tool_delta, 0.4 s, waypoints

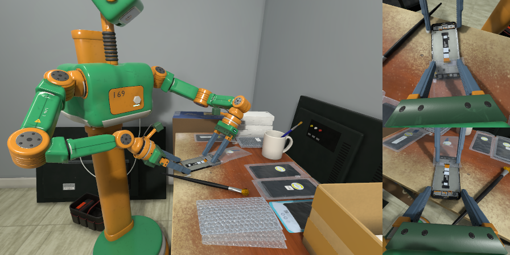R -27 361 595, 72 58 37, 45 0 -89, 73. L 75 354 649, -51 81 -28, -47 1 88, 51. Camera 375, 1 35 94, 100 -2 0

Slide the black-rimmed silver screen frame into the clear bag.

R507500515500499501490 L499500503500501499500
